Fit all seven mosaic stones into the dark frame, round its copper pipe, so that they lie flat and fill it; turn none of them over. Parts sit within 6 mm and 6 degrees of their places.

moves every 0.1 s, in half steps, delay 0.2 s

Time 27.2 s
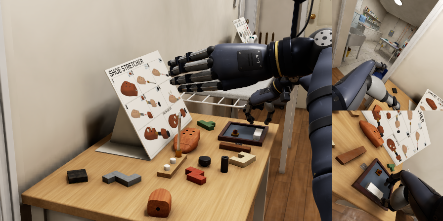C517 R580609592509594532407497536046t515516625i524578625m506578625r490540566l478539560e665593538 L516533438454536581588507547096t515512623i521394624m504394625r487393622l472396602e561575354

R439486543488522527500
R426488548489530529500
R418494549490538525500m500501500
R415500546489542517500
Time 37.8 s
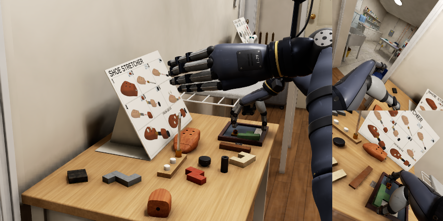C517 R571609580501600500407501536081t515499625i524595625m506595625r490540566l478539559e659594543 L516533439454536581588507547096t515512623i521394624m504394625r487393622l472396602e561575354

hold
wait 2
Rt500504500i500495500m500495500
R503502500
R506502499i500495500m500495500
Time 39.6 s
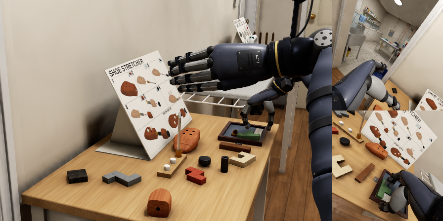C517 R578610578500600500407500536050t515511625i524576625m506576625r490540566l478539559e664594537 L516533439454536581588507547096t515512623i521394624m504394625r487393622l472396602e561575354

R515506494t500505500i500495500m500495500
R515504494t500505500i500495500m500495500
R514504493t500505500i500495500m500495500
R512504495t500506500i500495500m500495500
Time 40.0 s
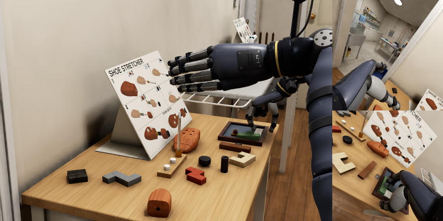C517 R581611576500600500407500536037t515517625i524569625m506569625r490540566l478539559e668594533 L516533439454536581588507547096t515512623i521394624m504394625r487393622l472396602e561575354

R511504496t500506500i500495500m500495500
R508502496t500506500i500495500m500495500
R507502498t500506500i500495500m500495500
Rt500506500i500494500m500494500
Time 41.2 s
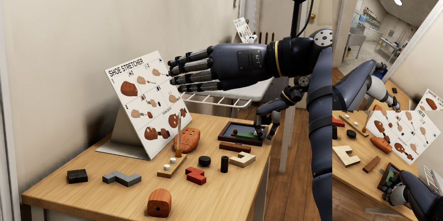C517 R584618575500600500407500536002t515538624i523555625m506555625r490540566l479539559e669595527 L516533439454536581588507547096t515512623i521394624m504394625r487393622l472396602e561575354

Rm500501501
R501500498
R505496497
R505484497m500502501
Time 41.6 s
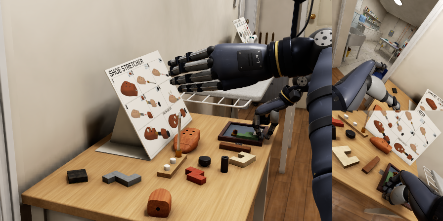C517 R584618576500600500407500536002t515538625i523556626m506555625r490540566l478539559e669595528 L516533438454536581588507547096t515512623i521394624m504394625r487393622l472396602e561575354

R501472498m500501500
R497468503
R496470502m500499500
R497480500
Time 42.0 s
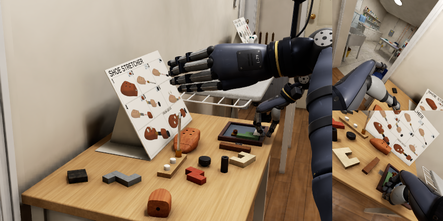C517 R584613575500600500407500536003t515538625i523556626m506557626r490540566l479539559e669594530 L516533438454536581588507547096t515512623i521394624m504394625r487393622l472396602e561575354

R499490502
R500496500
hold
hold
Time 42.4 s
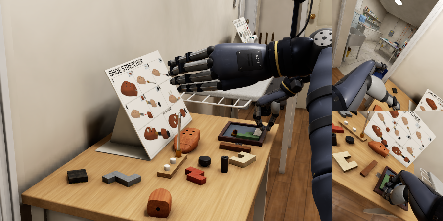C517 R584610576500600500407500536002t515538625i523556626m506556626r490540566l479539559e669593532 L516533439454536581588507547096t515512623i521394624m504394625r487393622l472396602e561575354

R495492493502496501500t500497500i500503500m500503500
R487482484503490503500t500489500i501512500m500511500
R473480470506480505500t500481500i500515500m500519500
R458482457509470508500t500475500i500519500m500521500
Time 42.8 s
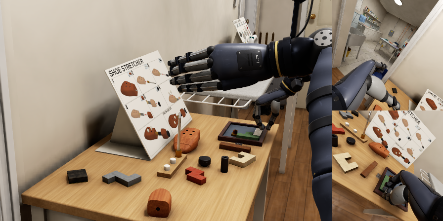C517 R583609575500600501406499534005t515537625i523557626m506557626r490540566l479539559e669593532 L516533439454536581588507547096t515512623i521394624m504394625r487393622l472396602e561575354

R443484440511460512500t500480500i500519500m500519500
R434486429514452514500t500488499
R429490426513448516500
R428492424510448516500
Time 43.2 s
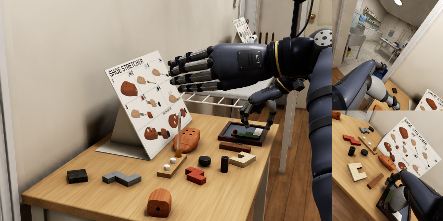C517 R570604562490599508401490503057t515510625i524582626m506583626r490540566l479539559e666594536 L516533439454536581588507547096t515512623i521394624m504394625r487393622l472396602e561575354

R428494424507450514500
R428498424505452509500
R428502424503454503500
R429504423500458497500
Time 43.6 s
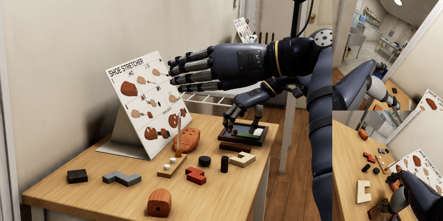C517 R556603547479597509406482469060t515509624i524584626m506585626r490540566l479539559e660594541 L516533439454536581588507547096t515512623i521394624m504394625r487393622l472396602e561575354

R429506423496462492500e398492561
R427508422496466486500e383486556
R427510422497470482500e373478550
R429514423498474480500e370478535
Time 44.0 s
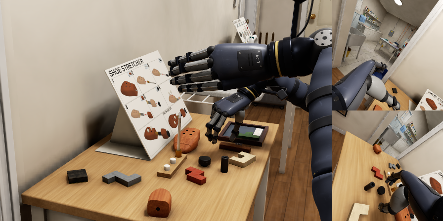C517 R540604530481598502420486442060t515509624i524584626m506585626r490540566l479539559e642593555 L516533439453536581588507547096t515512623i521394624m504394625r487393622l472396602e561575354

R440516432500478482500e382488511
R451516444500484484500
R464520459500488490500
R476522472501492493500
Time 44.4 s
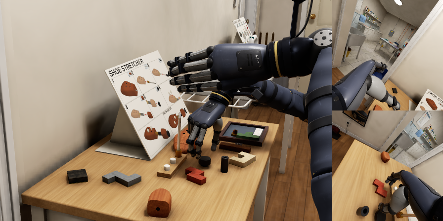C517 R527608514495600500431497428060t515509624i524584626m506585626r490540566l479539559e614589562 L516533439453537581588507547096t515512623i521394624m504394625r487393622l472396602e561575354

R489520485
R497516497
R500510500
R500504500
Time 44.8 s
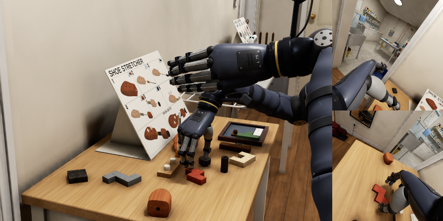C517 R522613509500600500435500424060t515509624i524584626m506585626r490540566l479539559e604590559 L516533439454536581588507547096t515512623i521394624m504394625r487393622l472396602e561575354

hold
hold
hold
R500510500
R497522500498502499500
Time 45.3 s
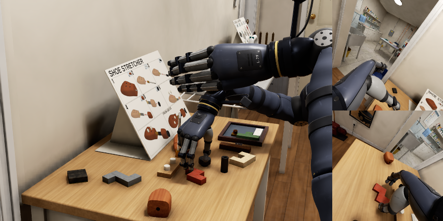C517 R522613509500600500434500425060t515509624i524584626m506585626r490540566l479539559e604591559 L516533439454536581588507547096t515512623i521394624m504394625r487393622l472396602e561575354

R497530500
R500532500
R500524500
R500512500
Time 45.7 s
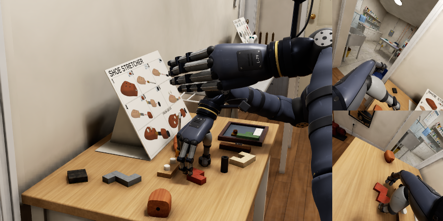C517 R522618509501600500434500425060t515509624i524584626m506585626r490540566l479539559e606592558 L516533439454536581588507547096t515512623i521394624m504394625r487393622l472396602e561575354

hold
hold
R500500500
hold
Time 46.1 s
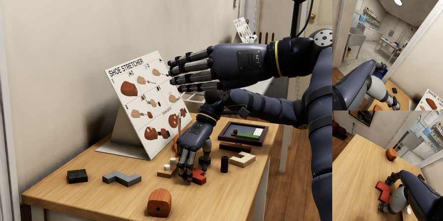C517 R522621509500600500434500425060t515509624i524584626m506585626r490540566l479539559e606593557 L516533439454536581588507547096t515512623i521394624m504394625r487393622l472396602e561575354

Rt500505500i500497499m500495499
Rt500506500i500496499
Rt500506500i500495500m500495500
Rt500505500i500495500m500496500
Rt500504500i500495500m500495500
Rt500499500i500495500m500495500
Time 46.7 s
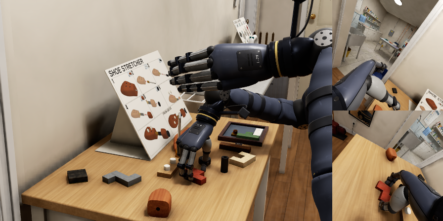C517 R522621509500600500434500425049t515515624i524579625m506579625r490540566l479539559e607593557 L516533439454536581588507547096t515512623i521394624m504394625r487393622l472396602e561575354

Rt499500500i500500501m501500500
Rt500512499i499496500m500496499r500500499l500500499
Rt502525495i499491498m500492497r500500497l501500497
Rt503531493i499486497m499486496
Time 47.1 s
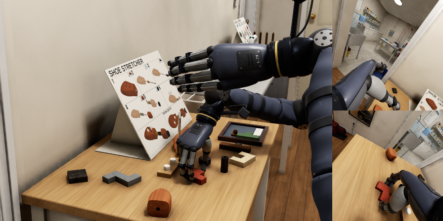C517 R522621509500600500434500425046t515515624i524577626m507577625r490540565l478539559e607593557 L516533439454536581588507547096t515512623i521394624m504394625r487393622l472396602e561575354

Rt502528493i499485497r500500497
Rt502529492i499483496m499483495r500500497l501501497
hold
Rr500500497
Rt502530492i498484497m500485496r500501497l500500498
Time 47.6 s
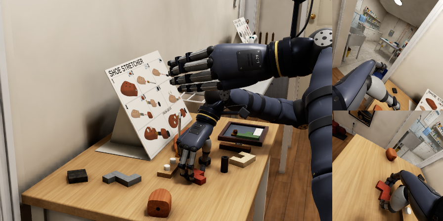C517 R522621509500600500434500425043t515518624i524576625m506576625r490540562l479539556e607593557 L516533439454536581588507547096t515512623i521394624m504394625r487393622l472396602e561575354

hold
R500498500
R500486500r500501498l500501499
R500472503
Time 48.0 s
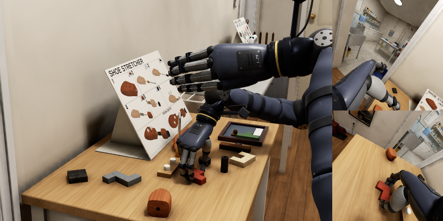C517 R522621509500600500434500425043t515517624i524575625m507576625r490541558l479540553e606593557 L516533439454536581588507547096t515512623i521394624m504394625r487393622l472396602e561575354

R507460516502502504500
R516454534502508510500r500501499l500501499
R527458559503514515500e562480525
R539466579506518518500e587484520
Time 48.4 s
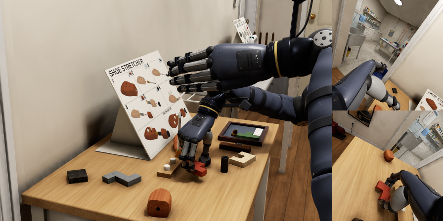C517 R523613513497600501432498427043t515517624i524575625m507576625r490542557l478541552e609589561 L516534438454536581588507547096t515512623i521394624m504394625r487393622l472396602e561575354

R545474587507522519500e600492508
R547480588507526519500e601504491
R548484586510530516500
R551488586510532513500
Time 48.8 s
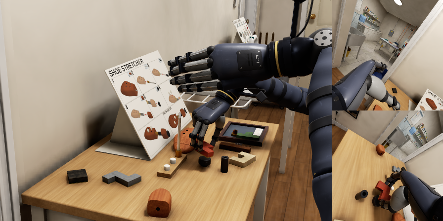C517 R531607529484599506423491437043t515517624i524575625m507576625r490542556l478542551e624588563 L516533439454536581588507547096t515512623i521394624m504394625r487393622l472396602e561575354

R552492585507534511500
R552494582505534507500
R551496579503534503500
R550498578502536501500
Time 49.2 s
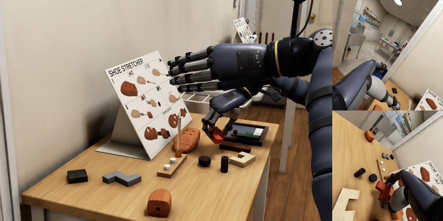C517 R541604548477596516411486457043t515517624i524575625m507576625r490542556l478542551e644590556 L516533439454536581588507547096t515512623i521394624m504394625r487393622l472396602e561575354

R548500574497536500500
R548500571494536498500
R546502570491534495500
R542502566489534494500
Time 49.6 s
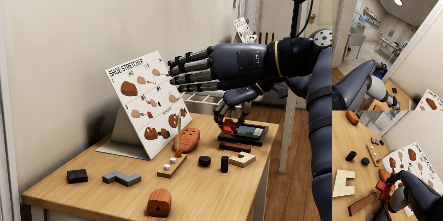C517 R552604565481596520403484482043t515517624i524575625m507576625r490542556l478542551e655592548 L516533439454536581588507547096t515512623i521394624m504394625r487393622l472396602e561575354

R540504562488532493500
R538504560488532493500
R535508558485530493500
R532510555484528492500
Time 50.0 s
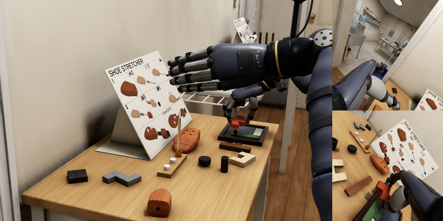C517 R562605579490598515401488508043t515517624i524575625m507576625r490542556l478542551e658592546 L516533439454536581588507547096t515512623i521394624m504394625r487393622l472396602e561575354

R526510550484526492500
R521514541485522493500
R515518528489514494500
R510520519495508496500
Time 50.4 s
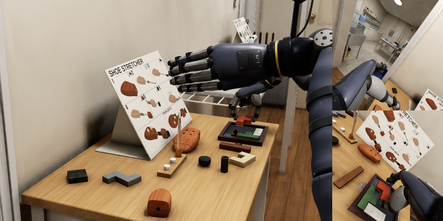C517 R570608591498600502405497531043t515517624i524575625m507576625r490542556l478542551e657591548 L516533439454536581588507547096t515512623i521394624m504394625r487393622l472396602e561575354

R505518509498504499500
R502516501
R498508499
R498504499
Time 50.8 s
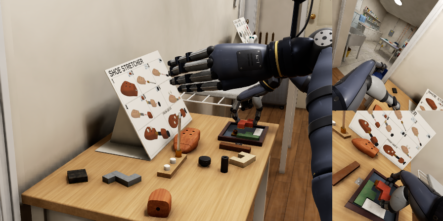C517 R571612594500600500406500535043t515517624i524575625m507576625r490542556l478542551e657591548 L516533439454536581588507547096t515512623i521394624m504394625r487393622l472396602e561575354

R500500500
hold
hold
hold
R503502497500502500500
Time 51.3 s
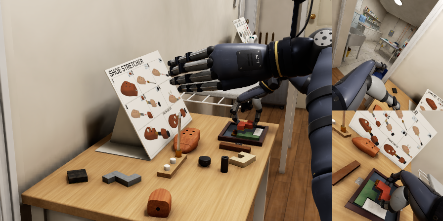C517 R571613594500600500406500535043t515517624i524575625m507576625r490542556l478542551e657591548 L516533439454536581588507547096t515512623i521394624m504394625r487393622l472396602e561575354

R504506495
R503510497501502498500
R501512498
R505508494
R510502491
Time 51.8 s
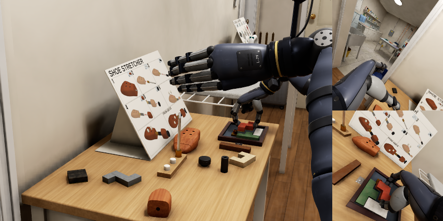C517 R571614593500600500407500536043t515517624i524575625m507576625r490542556l478542551e658592547 L516533439454536581588507547096t515512623i521394624m504394625r487393622l472396602e561575354

hold
hold
hold
R498500499
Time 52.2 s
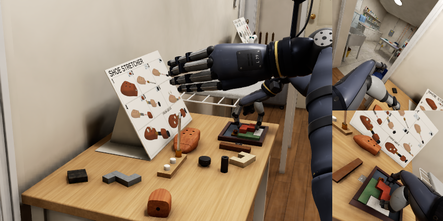C517 R573615592500600501407500536043t515517624i524575625m507576625r490542556l478542551e659592545 L516533439454536581588507547096t515512623i521394624m504394625r487393622l472396602e561575354

R498500499
R500500500
R500502500
R500506500
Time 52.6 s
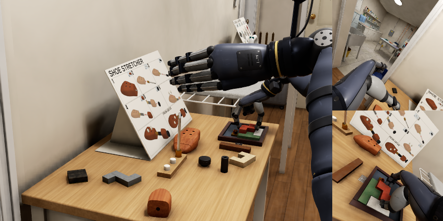C517 R573615592501600501407500536043t515517624i524575625m507576625r490542556l478542551e659592545 L516533439454536581588507547096t515512623i521394624m504394625r487393622l472396602e561575354

hold
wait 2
R500502500t501516497i500492499m499492498
Rt499500500i500499500m500499500
Rt500498500i500501500m500501500
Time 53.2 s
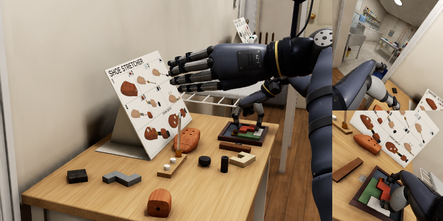C517 R573616592501600501407500536043t515517624i524575625m507576625r490542556l478542551e659592545 L516533439454536581588507547096t515512623i521394624m504394625r487393622l472396602e561575354

Rt500497500i500503500m500503500
Rt500497500i500504500m500504500
Rt500493500i500506500m500506500r500499502l500499501
Ri500504500m500503500r500497503l501497503
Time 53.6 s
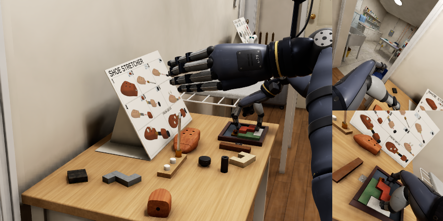C517 R572616592501600501407500536048t515515624i524578626m507578625r490542556l478542551e659592545 L516533438454536581588507547096t515512623i521394624m504394625r487393622l472396602e561575354

Rt501494500r500499506l501498505
Rr500499504
Rr500500503l500500502
Rr500500502l500500502
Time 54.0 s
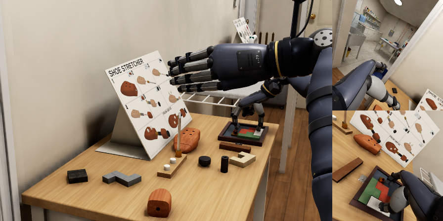C517 R572616592501600501407500536057t515510624i524583626m507582625r490540561l479539556e659592545 L516533438454536581588507547096t515512623i521394624m504394625r487393622l472396602e561575354

Rt500499500r500500502
Rr500500502l500500502
Rt501500500r500500502l500500502
R501496498r500500502
R501488498t500501501
R500478500t500501500
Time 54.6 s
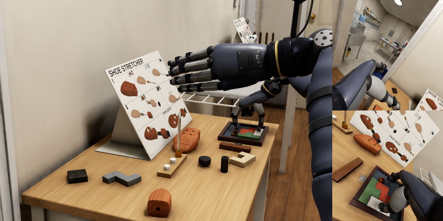C517 R573616592501600500407501536058t516510624i524583626m507582625r490540565l478539559e659592545 L516533439454536581588507547096t515512623i521394624m504394625r487393622l472396602e561575354

R499470502
R500474500t500501500
R500484500
hold
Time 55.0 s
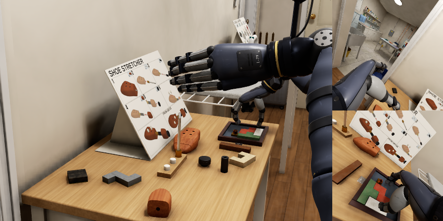C517 R573611592500600501407500536057t516511624i524583626m507582625r490540566l478539559e659591546 L516533439454536581588507547096t515512623i521394624m504394625r487393622l472396602e561575354

R500498500
hold
hold
R493488496t499491500i500509500m500509500
R485478490500500503500t499485500i500515500m500515500
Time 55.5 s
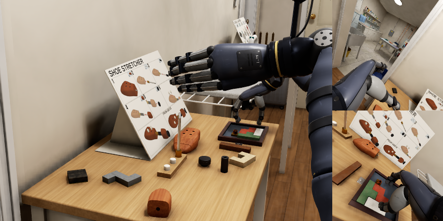C517 R573610592501600501407500536056t516511625i524583626m507582625r490540566l478539559e659591547 L516533439454536581588507547096t515512623i521394624m504394625r487393622l472396602e561575354

R470472480502500504500
R453468469505500504500
R435466456505500504500
R424466447504500508500
